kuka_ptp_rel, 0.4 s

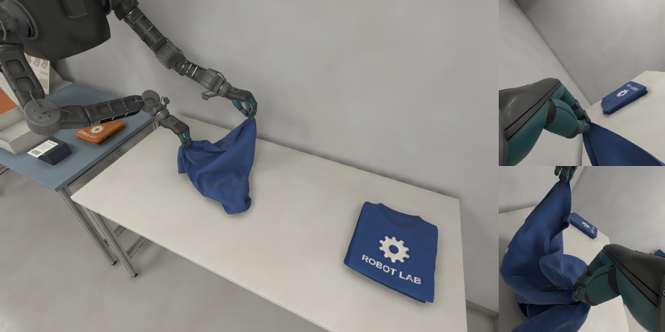R joints 44 25 -81 94 0 -71 84, 535 -29 1001, 17 1 -99, 98 -5 17, 0, tips 17 39 125, 22 52 126, 8 51 126, -12 47 121. L joints 35 10 -32 68 -18 -35 47, 765 136 1107, 53 0 -85, -85 -1 -53, 0, tips 16 -44 124, 22 -53 126, 4 -46 124, -13 -47 122. Torso joints 590. Base. Camera 1195 -740 1745, -32 65 -69, 90 44 0

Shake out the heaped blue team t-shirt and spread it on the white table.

R: PTP_REL {A1 2.88, A2 7.83, A3 1.86, A4 5.20, A5 0.45, A6 4.37, A7 -3.43}
L: PTP_REL {A1 1.92, A2 2.53, A3 -1.80, A4 5.12, A5 3.20, A6 -4.16, A7 -0.43}
